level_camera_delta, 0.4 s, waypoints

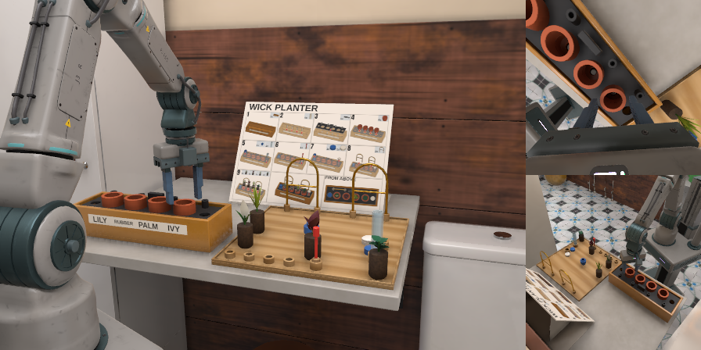R -181 320 1054, 0 100 0, 84 0 55, 57. Camera 427, -1 25 97, 100 2 0

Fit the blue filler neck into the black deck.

R580464492500504500491
